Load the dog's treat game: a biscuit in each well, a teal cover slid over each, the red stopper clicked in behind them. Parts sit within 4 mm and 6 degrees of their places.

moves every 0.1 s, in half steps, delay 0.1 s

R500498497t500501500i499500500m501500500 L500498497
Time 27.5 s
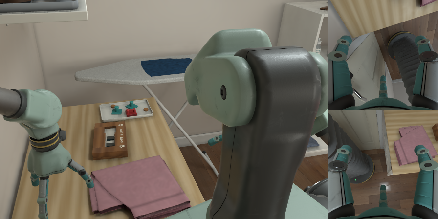C529 R543625407427568490522537590142t500418647i571541647m429541647e628623373 L434634390500600500589500546142t500582647i571459647m429459647e414536334

R497498503t500509500i492496500m508496500
R492502509t500512500i490494500m510494500
R492502512t500511500i491494500m509494500
R494502508t500508499i491495499m509495499
Rt500506500i491495500m509495500
Rt500505500i491495500m509495500
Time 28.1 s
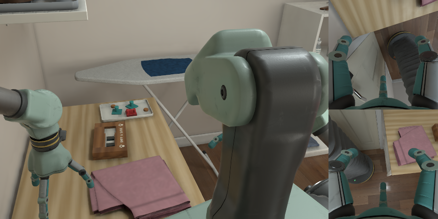C529 R542626409427568489522538590119t500432647i558534647m442534647e627623374 L434634390500600500589500546142t500582647i571459647m429459647e414536334

Rt500506500i490494500m510494500
Rt500507500i490494500m510494500
Rt500508500i490494500m510494500
Rt500508500i490494500m510494500
R498494494t500508500i490494500m510494500
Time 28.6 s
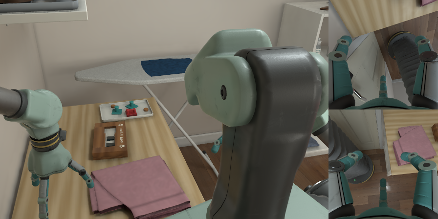C529 R542626409427568490522537590090t500442647i544525647m456525647e627623374 L434634390500600500589500546142t500582647i571459647m429459647e414536334

Rt500508500i490494500m510494500
Rt500508500i489494500m511494500
Rt500512500i490494500m510494500
Rt500512500i495497500m505497500
Rt500512500i497498500m503498500
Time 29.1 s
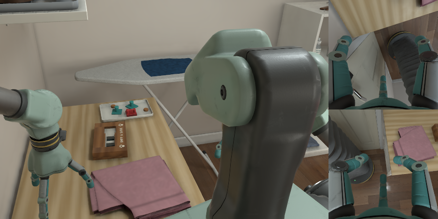C529 R541625409427568490522538590057t500456647i529516647m471516647e627623374 L434634390500600500589500546142t500582647i571459647m429459647e414536334

Rt500502499i498499499m503499499
Rt500510497i485491494m515491494
Rt500505500i499500500m501500500
Rt500503501 B500498501
Rt500501500i501500500m499500500 B500495503
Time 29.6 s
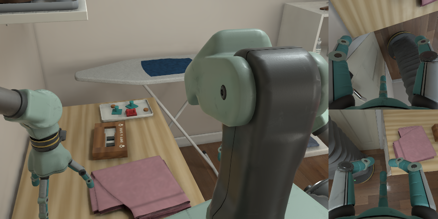C529 R541625409427568490522538590032t500471645i518511644m482511644e627623374 L434634390500600500589500546142t500582647i571459647m429459647e414536334

Rt500501501i503502501m497502501 B500491507
B501487510
B501482512
B502478514
Ri501500500m499500500 B501475517
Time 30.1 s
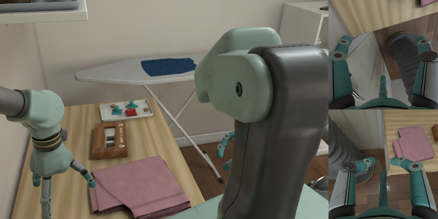C529 R542625412428568488520537591041t500471647i524514647m476514647e629623379 L436634390500600500588500548142t500582647i571459647m429459647e418536334

B502471520
B502468522
B503464525
B503461527
B503457530
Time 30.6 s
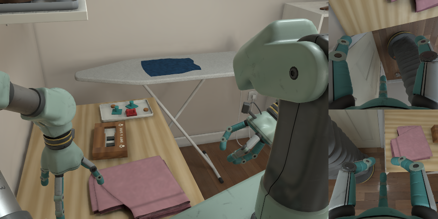C529 R547625421429568483514537592042t500471647i525514647m475514647e635623394 L442634392500600500584500554142t500582647i571459647m429459647e427536335

B503453532
B504450534
B504447536
B505445538
B505442540
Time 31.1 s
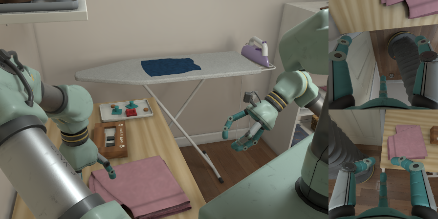C529 R552625436431568475503537593042t500471647i525514647m475514647e643623420 L450634396500600500578500563142t500582647i571459647m429459647e442536337

B505440541
B505438543
B505436545
B506434546
B506432547
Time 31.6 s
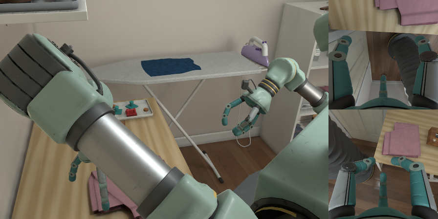C529 R555625456435568465490537592042t500471647i525514647m475514647e647623453 L461634402500600500568500574142t500582647i571459647m429459647e461536343

B506430548
B506429549
L500498497 B507428550
B507427550
B507426551
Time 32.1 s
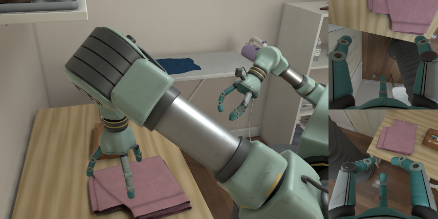C529 R556625480442568455475538589042t500471647i525514647m475514647e647623492 L472634410500600500555500584142t500582647i571459647m429459647e482536352

B507426551
B507426552
B507426551
B506426551
B507426550
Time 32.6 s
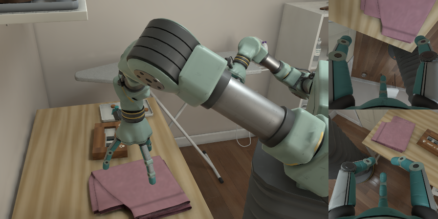C529 R552625504451568446460538583042t500471647i525514647m475514647e640623532 L481634421500600500539500592142t500582647i571459647m429459647e502536366

B506427550
B507428550
B506429549
B507430548
B506432547
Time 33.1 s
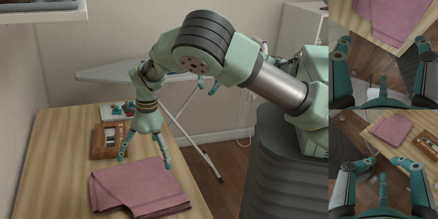C529 R544625528461568438446538575042t500471647i525514647m475514647e626623570 L489634434500600500523500597142t500582647i571459647m429459647e518536382

B506434546
B505436545
B505438543
B505440541
B505442539
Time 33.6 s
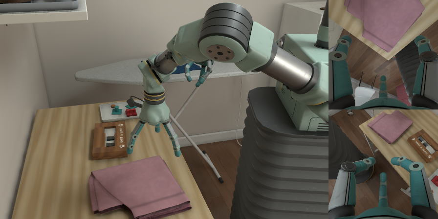C529 R534625547471568433435538566042t500471647i525514647m475514647e608623602 L494634446500600500507500600142t500582647i571459647m429459647e531536400

B505445538
B504448537
B504451534
B503454532
B503457529
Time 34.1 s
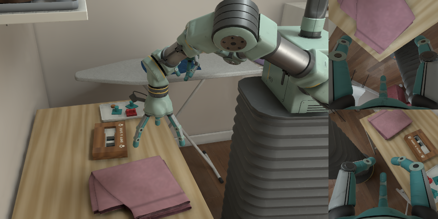C529 R523626562480568429427538557042t500471647i525514647m475514647e589623626 L496634456500600500494500600142t500582647i571459647m429459647e539536415

B502461527
B503464525
B502468523
B502471520
B501475517
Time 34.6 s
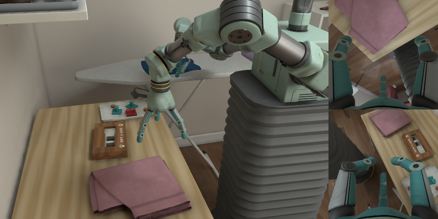C529 R514625571487568428422538550042t500471647i525514647m475514647e574623641 L497634464500600500485500599142t500582647i571459647m429459647e544536427

B502479514
B501483512
B501487509
B500491506
B500495503
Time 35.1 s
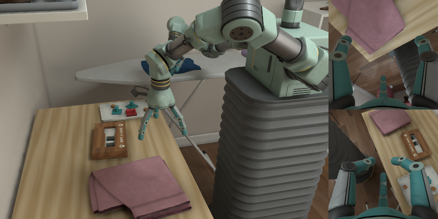C529 R509625576490568427420538546042t500471647i525514647m475514647e566623649 L497634468500600500480500598142t500582647i571459647m429459647e546536433

hold
hold
hold
hold
hold
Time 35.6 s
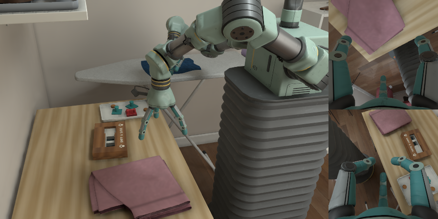C529 R508625576491568427419537546042t500471647i525514647m475514647e565623650 L498634468500600500480500598142t500582647i571459647m429459647e546536434

hold
hold
R501496494497500500500
R498494491496502501500e496502498
R493492488492504499500e495504497
